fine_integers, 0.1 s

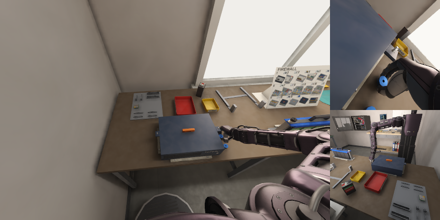R 401 -436 13, 0 0 -100, 99 -12 0, 19, tips 13 22 104, 20 55 105, 6 54 105, -9 36 47, -18 35 43. Base. Head -12 48. Camera 127 -20 652, 66 -14 -74, -21 -98 0
40132,-43588,1301,-23484,-20849,65,1940,1253,2216,10397,1981,5454,10520,567,5379,10461,-876,3597,4723,-1844,3485,4304,0,0,0,-2105,8366

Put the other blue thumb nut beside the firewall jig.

40168,-43580,1242,-23386,-20948,55,2587,1253,1816,10397,1981,5854,10520,567,5779,10461,-902,3537,4676,-1799,3439,4304,13,-19,0,-2103,8374
